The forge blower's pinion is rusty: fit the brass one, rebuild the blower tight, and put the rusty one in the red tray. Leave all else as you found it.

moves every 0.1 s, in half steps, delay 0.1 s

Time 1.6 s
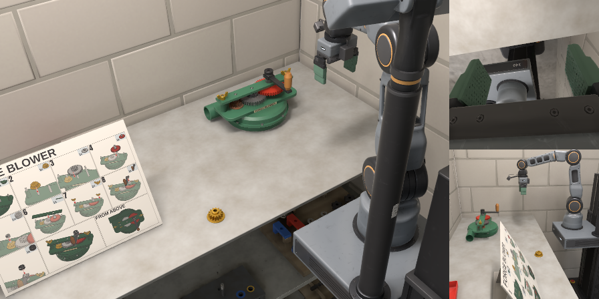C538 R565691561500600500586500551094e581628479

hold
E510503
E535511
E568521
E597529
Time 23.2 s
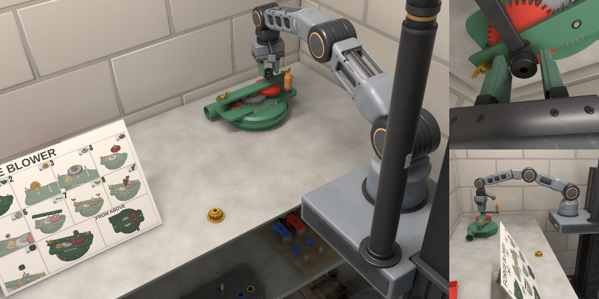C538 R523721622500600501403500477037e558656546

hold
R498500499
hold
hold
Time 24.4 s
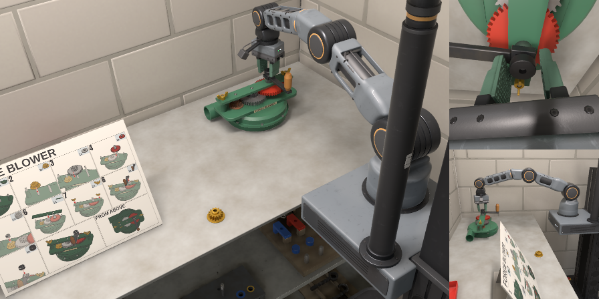C538 R523721622500600500441501581037e558657546

R500500500500604500500
R500500500502604501500
R500500500500604500500
R500498500500606500500
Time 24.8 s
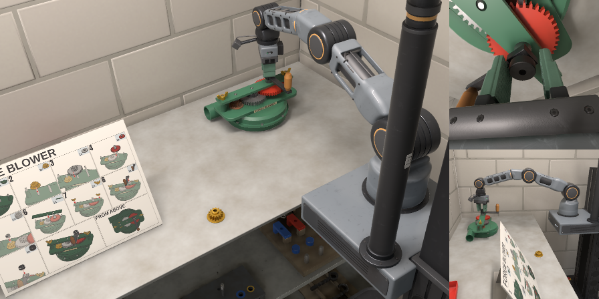C538 R523721622500600500514500599037e558657546

R500500500500604500500
R500500500500604500500
R500500500500604500500
R500500500502604501500
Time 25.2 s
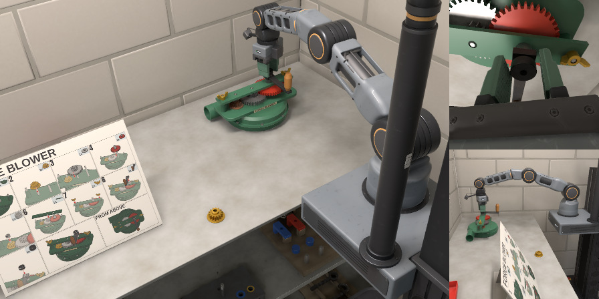C538 R523721622500600499580501560037e558658547

R500500500502604501500
R500498500500604500500
R500500500500604500500
R500502500500604500500
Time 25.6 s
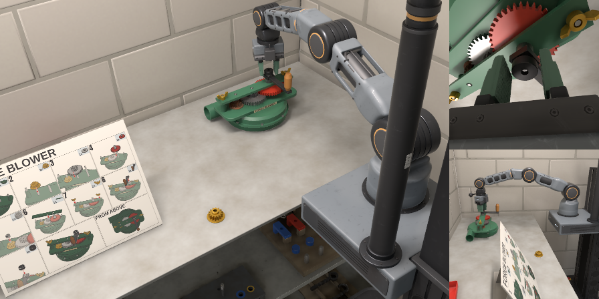C538 R523721622500600500599500488037e558657546

R500500500500604500500
R500500500500604500500
R500500500502604501500
R500500500502598501500
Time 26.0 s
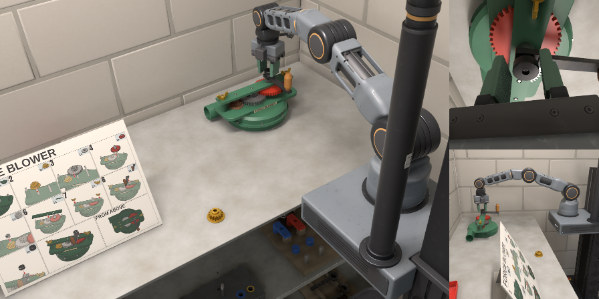C538 R523721622500600500563500422037e558657546

R500500500500562500500
R500500500500522500500
hold
R500500500500500500463
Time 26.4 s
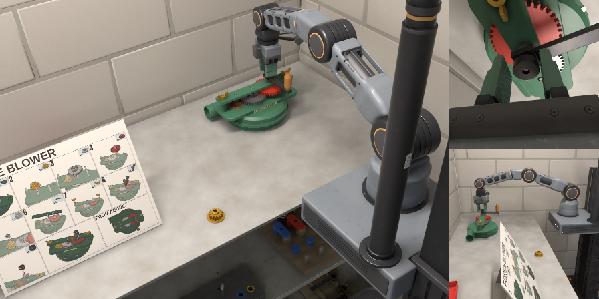C538 R523721622500600501530501405037e558656546

R500500500
hold
hold
hold
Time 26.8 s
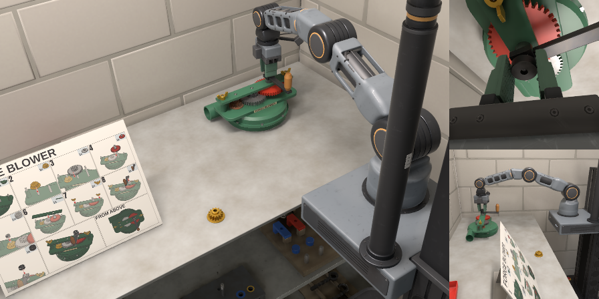C538 R523721622500600500530500405028e558657546

hold
R500498504502492501500
R498498503502456501500
R498498503500418500500
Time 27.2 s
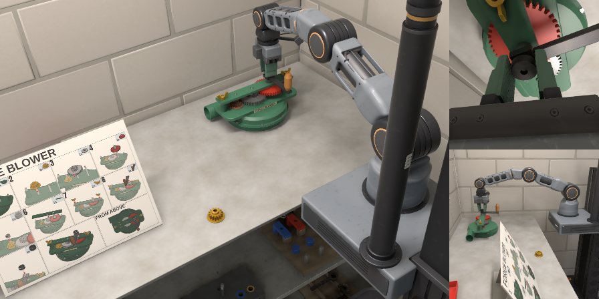C538 R523721622500600500542500409028e558656546

R498498503500400500500
R498498503500394500500
R500498504500394500500
R500498504500394500500
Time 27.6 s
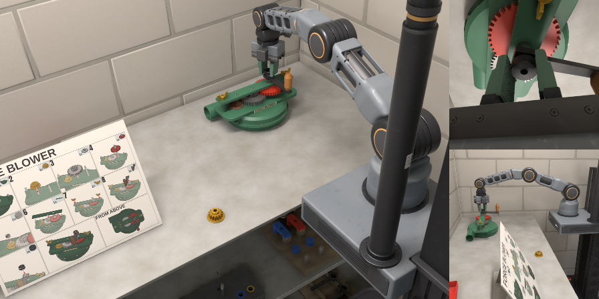C538 R523721622500600500592500462028e558657546

R500498504500394500500
R498498503500394500500
R498498503500394500500
R499498502500394500500
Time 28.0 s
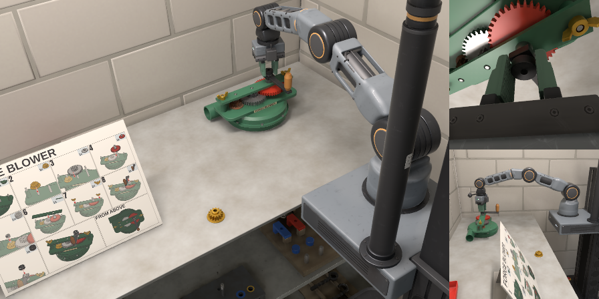C538 R523721622500600500593500538028e558657546

R499498502500394500500
R501498503500394500500
R501498503500394500500
R501498503500394500500
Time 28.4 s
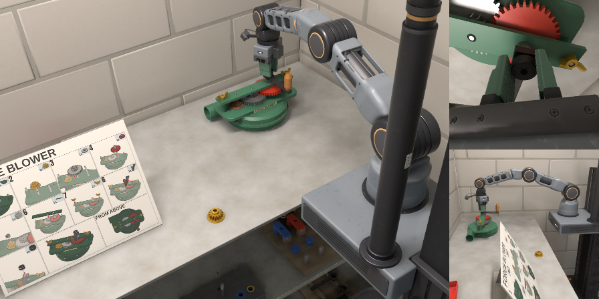C538 R523721622500600500540500592028e558656546

R501498503498394499500
R499498502498394499500
R499498502500394500500
R499498502500394500500
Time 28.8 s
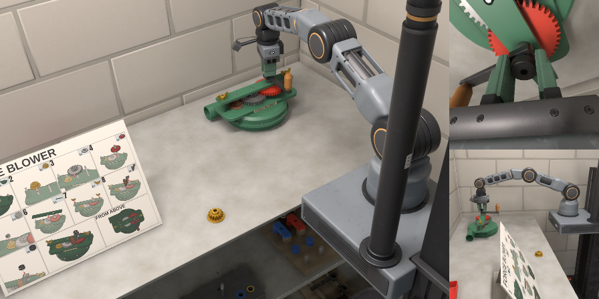C538 R523721622500600500465500594028e558656546

R501498503500394500500
R501498503500394500500
R501498503498394499500
R501498503501394498500
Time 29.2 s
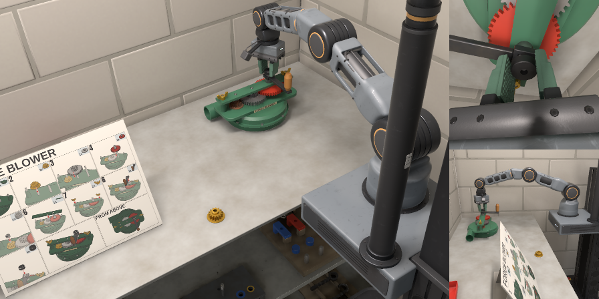C538 R523721622500600500409500542028e558657546

R500498504501394498500
R500498504501402498510
R500498504501438498509
R500498504501476498500
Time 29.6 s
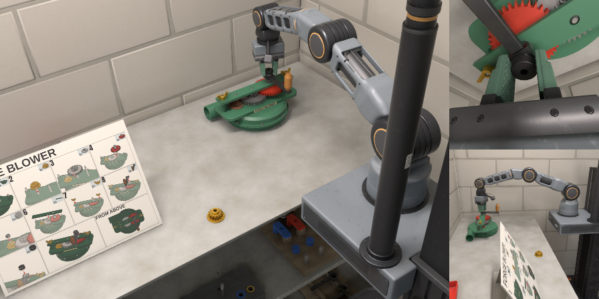C538 R523721622500600500402500479028e558657546

hold
hold
R501500498500500500500
hold
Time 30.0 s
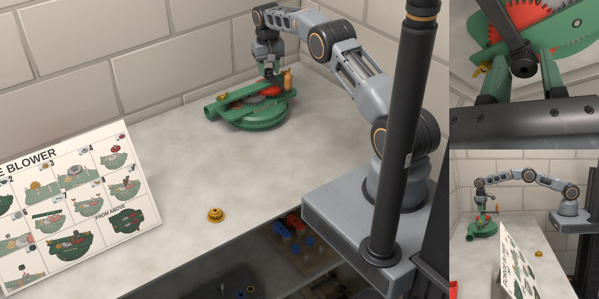C538 R523721622500600500403500477037e558657546

hold
hold
R500500500500542500500
R500500500500586500500
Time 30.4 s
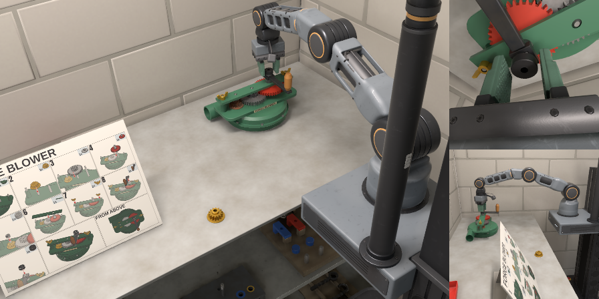C538 R523721622500600500401500489037e558657546

R500502500500604500500
R500502500500604500500
R500500500500604500500
R500498500500604500500
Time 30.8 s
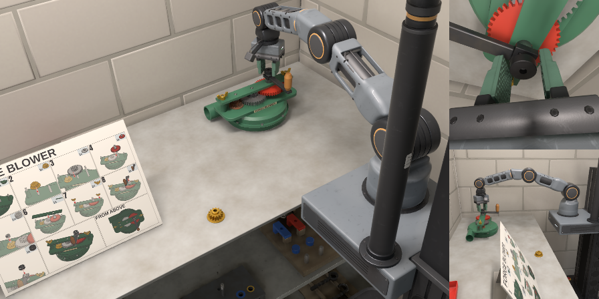C538 R523721622500600500421501561037e558657546

R500498500500604500500
R500500500500604500500
R500500500500604500500
R500500500500604500500
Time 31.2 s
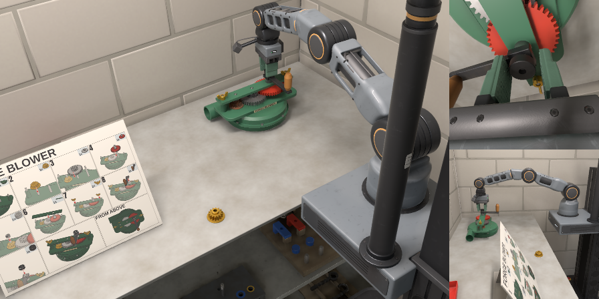C538 R523721622500600499486501599037e558657547

R500500500500604500500
R500500500500604500500
R500500500502604501500
R498500499502604501500
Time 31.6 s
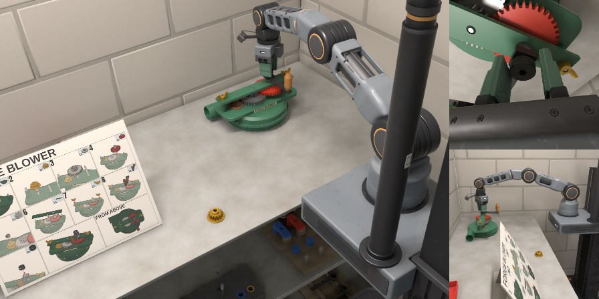C538 R523721622500600500559501580037e558657546

R498498499500604500500
R500500500500604500500
R500502500500604500500
R500500500500604500500
